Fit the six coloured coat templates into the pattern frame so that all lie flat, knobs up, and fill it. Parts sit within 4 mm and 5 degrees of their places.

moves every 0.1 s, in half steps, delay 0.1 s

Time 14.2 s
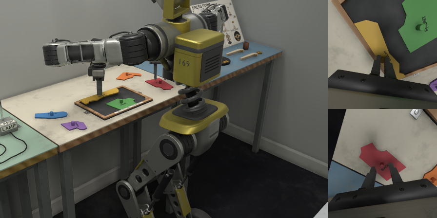C527 R507687702500600500400500494037e571609724 L439687655500600500508500400011e412619589

R499516502e497504501 L498508499
R500508500e500504500 L497510501
L493508501
L496504500
hold
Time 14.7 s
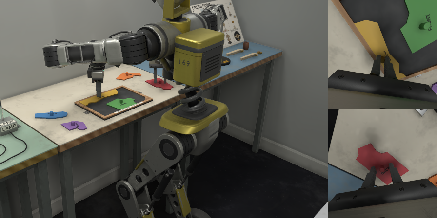C527 R507690702500600500400500494037e570609724 L439689655501600500508500400011e412620589

L497502501
hold
R500500500500500500463 L497502501500500500526
hold
hold
hold
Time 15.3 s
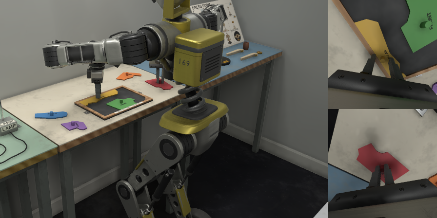C527 R507690702500600500400500494012e570609724 L438689655501600500508500400037e412620589

hold
R500492500 L500492500
R500480500 L501480498
R497464497 L499468497
R491454490500502500500 L494464493
R480460476500514500500 L486474483
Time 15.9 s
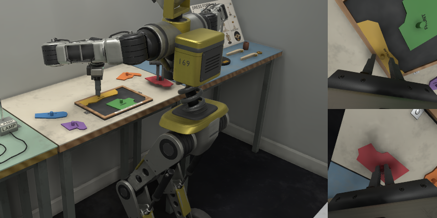C527 R506683701500600500400500495012e571607724 L438683655501600500508500400037e411617588

R469474460500530500500 L475488472
R456488446500550500500 L467496461500502500500
R448496435500566500500 L461500454
R445500432500580500500e400510508 L456500452500502500500
R443502431500586500500 L456500450
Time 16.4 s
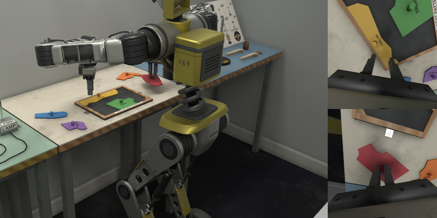C527 R494680687500600500410500543012e552609727 L429682644500600500507500400037e408616576

R443500431500588500500 L458500451500502500500
R444500429499590502500 L458500451499502502500
R444500429499590502500 L456500450499502502500
R446500430499590502500 L456500450500502500500
R446500430500590500500 L456500450498502499500e502484451
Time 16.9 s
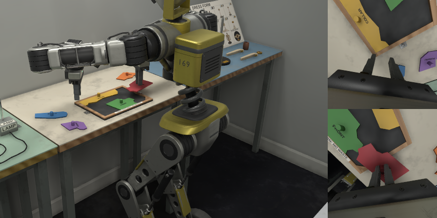C527 R479680668500600500469500595012e526616722 L417681631500600501505501400037e408614560

R444500429500590500500 L456500450498504499500
R443500431499590502500 L456500450
R443500431501590503500 L457502448500502500500
R443498431500588500500 L456500450
R446498430500588500500e433516440 L457500453499502502500
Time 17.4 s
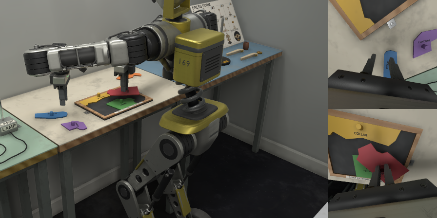C527 R464680649500600500549500587012e505623709 L406681617500600500503500400037e409612547

R446500430499588502500 L462506457
R445500432501584503500 L467512461500502500500
R447502433500570500500 L477516472
R449504438500554500500 L486516483
R459516449499534502500
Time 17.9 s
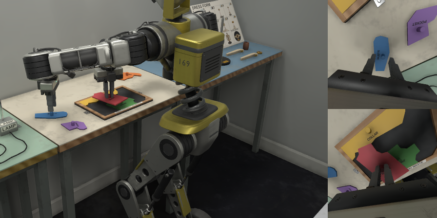C527 R451680633501600500591499541012e493626694 L398684609500600500502500400037e411611540

R472528464499516502500 L499502497
R485528480
R492520492
R498510499
hold
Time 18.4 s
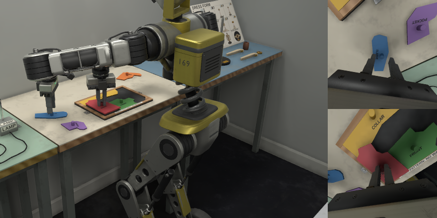C527 R446686626500600500595500530012e488630684 L398685608500600500502500400037e412612540

hold
hold
R500502500500502500500 L497516501
R501504498 L497528503
R501508498 L499528502
R503510499 L500518500
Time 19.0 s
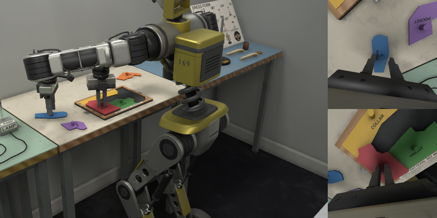C527 R446687626500600500596500529012e488630684 L398688609500600500502500400037e411613541

R501510498 L500508500
R501508498
hold
hold
R501502498502500501525 L500500500500500500463
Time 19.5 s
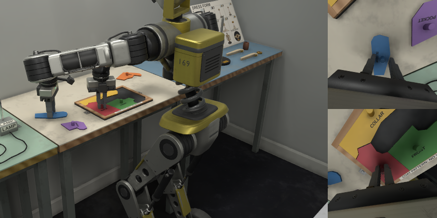C527 R446689626500600500596500529012e488631684 L398690609500600500502500400037e411614541

hold
hold
hold
R500496500 L500496500
R500486500 L500486500
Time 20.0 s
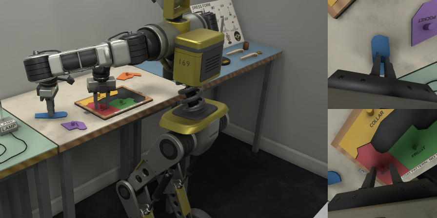C527 R446689625500600500596500529037e488631684 L398690609500600500502500400011e411614541

R500474504 L502472501
R501466512 L505458504500502500500
R504468530500494500500 L513456510500508500500
R510480552500484500500 L524468519500520500500
R515492579501472498500 L535482529500538500500
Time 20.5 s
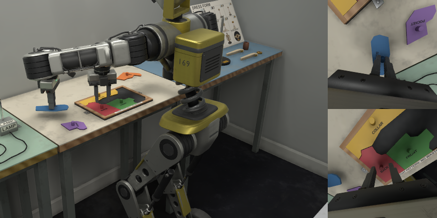C527 R447682632499600500594500534037e490627690 L400681611500600500495500400011e411611541

R520498603501458498500 L547494536500558500500e490492528
R523500615500446500500 L552500541500572500500
R522500619500440500500 L553500543500580500500
R523500617501436498500 L553500543500582500500
R523500617501436498500 L554500541500584500500
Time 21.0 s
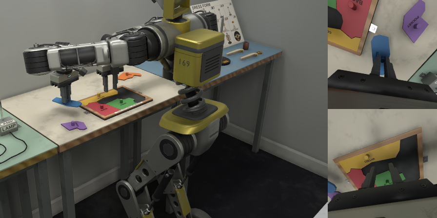C527 R453681661500600500567500574037e506622710 L414680622500600500435500424011e408611551

R524500620500436500500 L554500541500584500500
R524500620500436500500 L554500541500584500500
R522500619501434498500 L553500543500584500500
R523500617501434498500 L553500543500584500500e497496560
R524500618500434500500 L553500543500584500500e499492561
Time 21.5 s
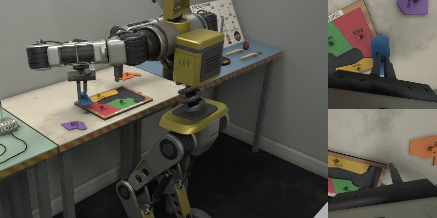C527 R459681693500600500514500599037e524617721 L428680633499600500400499492011e407612565

R524500620500436500500 L554500541500584500500
R521504612500438500500 L554500541501584498500
R519510600500444500500 L551500542501582498500
R515514579500456500500 L551500542500574500500
R510516552501470498500 L550502540500560500500
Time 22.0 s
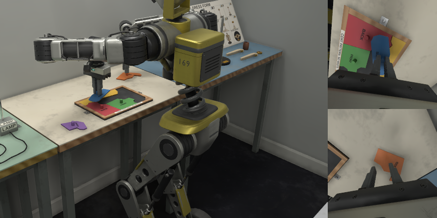C527 R464683721500600500463500593037e535615725 L442680644500600500422500563011e409611582

R506512527503484499500 L545510533500542500500
R500504509502494501500 L533524525500522500500
R499500502 L521528516500508500500
L510524507
L503516503
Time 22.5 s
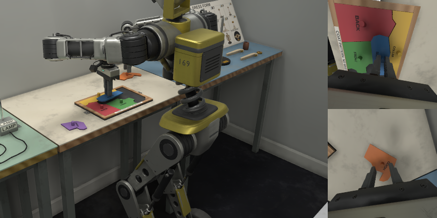C527 R465685725500600500457500590037e536615725 L450685650500600500437500577011e412615591

hold
hold
hold
R500516500 L499502502500502500500
R498530499498500499500 L499506502
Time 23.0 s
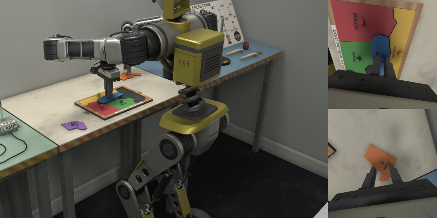C527 R465686724500600500457500590037e535616725 L450686650500600500437500578011e412615591

R500530500 L499510502
R500518500 L500510500
R500508500 L500508500
L498508499
hold
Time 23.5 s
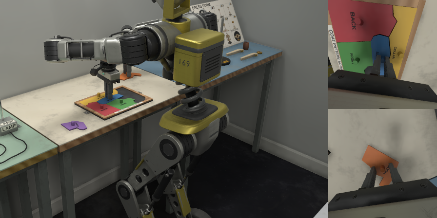C527 R465690724500600500457500590037e535618724 L450689651500600500437500578011e412617592

L498504499
hold
hold
R500500500500500500464 L500504500500500500526
hold
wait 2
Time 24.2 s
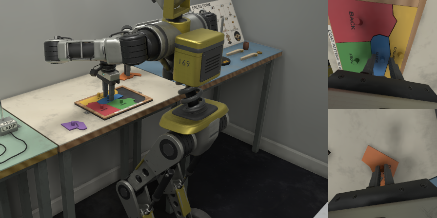C527 R465690724500600500457500590011e535618724 L450689651500600500437500578037e413617592

R500494500 L500494500
R500486500 L500486500
R501472498 L499476497
R500458496 L496466494
R500456485500508500500 L494466484
R502468470500518500500 L489478471
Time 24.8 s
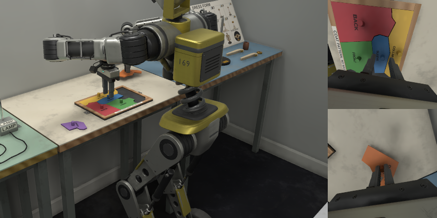C527 R465683724500600500457500590011e536615725 L450683650500600500437500578037e411613590

R502482457500536500500 L480492456
R502492446500554500500 L474500445
R502498437500566500500e492498499 L470500439
R502500435500574500500 L471500437
R502500435500578500500 L472500435e492488429
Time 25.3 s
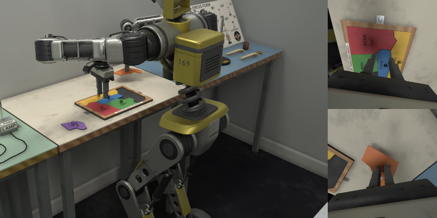C527 R465680712500600500494500600011e536614725 L444682638500600500437500578037e408612577

R502502435498580499500 L472500435500498500500e496486426
R502502435498580499500 L469500436
R502500435500580500500 L469502436
R502498435500580500500 L472502435
R502500435500582500500 L472500435
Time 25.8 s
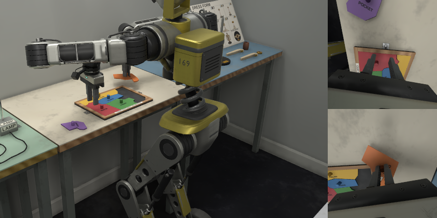C527 R466680693500600500567500574011e530617723 L436682619500600501437500577037e408609552

R502500435500580500500 L471500437
R502500435500578500500 L469500436
R503502438500570500500 L470500434
R503502440500558500500e468514484 L472500435
R501510448500540500500e472512485 L474504440
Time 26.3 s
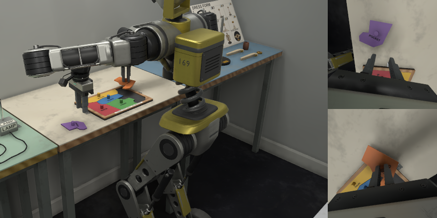C527 R467680676500600500599500515011e523622720 L428682602500600501437500577037e415607531

R500524461498522499500 L476510446
R501530474498510499500 L480514456
R501526487 L486516472499498502500
R502516496 L491512485
hold
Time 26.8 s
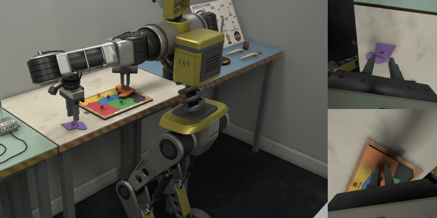C527 R467686668500600500600500500011e520626717 L423685590499600500436499577037e421607521

hold
hold
R499502502 L500516500499500497500
R499506502502500501500 L500530500
R500510500 L503528499
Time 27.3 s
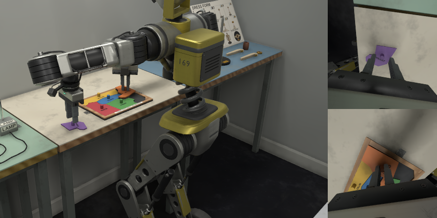C527 R467686668500600500600500500011e520626717 L423687590500600500436500577037e421608522

R500510500 L502516501
R499510502 L500508500
R499510502
hold
hold
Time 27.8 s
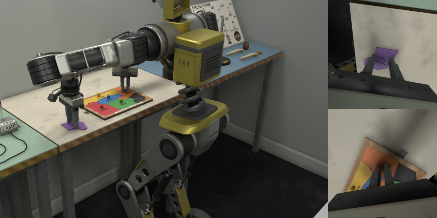C527 R467689668500600500600500500011e520627717 L423690590501600500436501577037e420609523

R501502503502500501526 L500500500500500500463
hold
R499502502
hold
R500498500 L500498500
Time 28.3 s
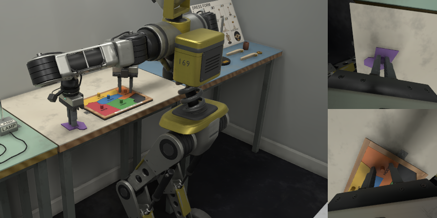C527 R467689669499600500600501500037e520627717 L423690590501600500436500577011e420609523

R500492500 L500490500
R500482500 L502480501
R501464503 L505466504
R502448510 L510454513500502500500
R504434521 L526460531500510500500e482490527
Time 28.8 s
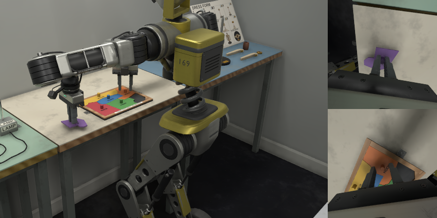C527 R467683669499600500600501500037e520624718 L423685591500600500436500577011e421607522

R507428534 L542476549500518500500e467496551
R510434546 L558488567500532500500e454500585
R513450554 L570496579500542500500
R513470560 L576500586500550500500
R513486560 L578500587501554498500
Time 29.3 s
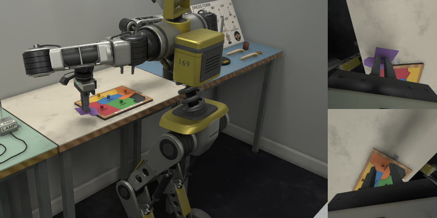C527 R469667680499600500600501500037e529615723 L437680607500600500459500591011e409608546

R513494560 L578500587501556498500
R513498560 L578500587503556499500e496506643
R513500560 L575500588502556501500
R513502560 L575498588500556500500
R513502560 L578500587501554498500
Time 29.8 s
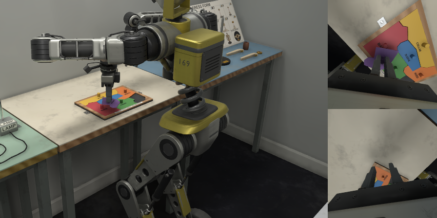C527 R473666696499600500600501500037e540614726 L458680630500600500510500600011e409610584

R513500560 L578500587501552498500
R511498553501500498500 L575502583501544498500
R510500546 L568504578502534501500
R508500532 L554518561502520501500
R505500519 L540528544501510498500
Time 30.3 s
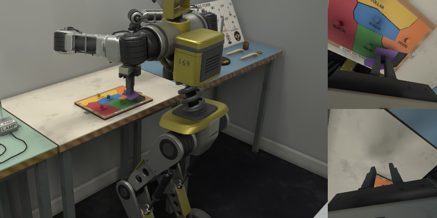C527 R475666710500600500600500500037e545613727 L475681650500600499546501589011e420612607

R500500509500500500500 L522528525
L509520510
L501510503502500501500
L500504500
hold
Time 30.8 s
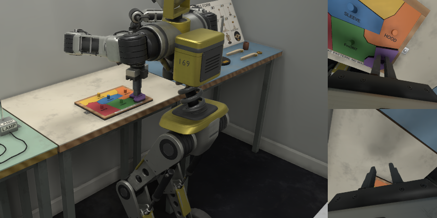C527 R476666712500600500600500500037e547613727 L481686657500600500550500587011e425616613

hold
L500502500
L499506502500498500500
L499508502
L500510500
L500510500
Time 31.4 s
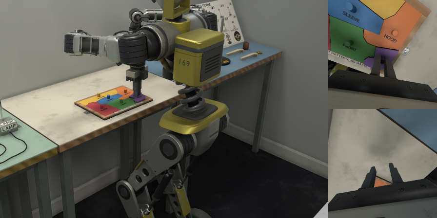C527 R476666712500600500600500500037e547613727 L481688657500600500549500587011e425617613

L500508500
hold
hold
L498502499500500500526
hold
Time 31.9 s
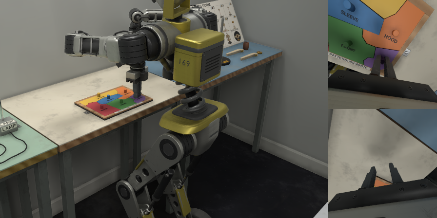C527 R476666712500600500600500500037e547613727 L481689657500600500549500587011e426617614

hold
hold
L502496501
L500488500
L498472499
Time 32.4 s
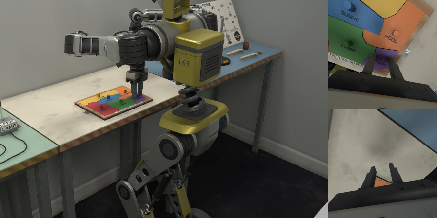C527 R476666712500600500600500500037e547613727 L481688657500600500549500587037e425617613

L493456495
L487442481
L472428464
L458430446
L445442432
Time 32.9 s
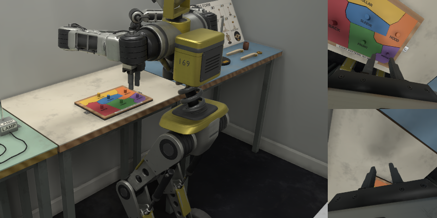C527 R476666712500600500600500500037e547613727 L475672650500600500549500587037e418608606

L442460428
L447478433
L460492447
L474498465
L484500482e494488478
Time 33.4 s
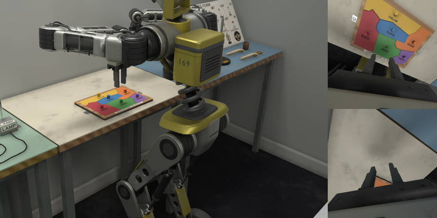C527 R476666712500600500600500500037e547613727 L463666634500600500549499587037e410604586

Le499494493
Re502496501
hold
L500500500
hold
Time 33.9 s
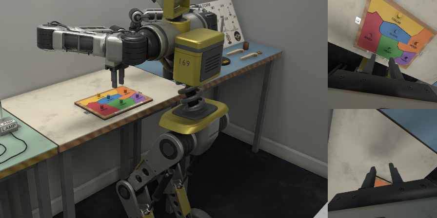C527 R476666712500600500600500500037e547612727 L462666633500600500549500587037e409603585

hold
hold
hold
hold
hold
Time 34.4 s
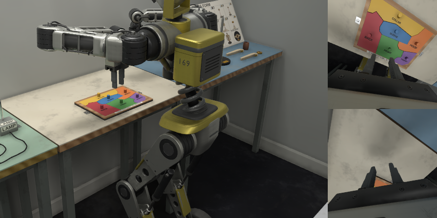C527 R476666712500600500600500500037e547612727 L462667633500600500549500587037e409603585

hold
hold
hold
hold
hold
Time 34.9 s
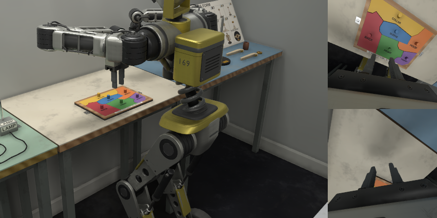C527 R476666712500600500600500500037e547612727 L462667633500600500549500587037e409603585

done
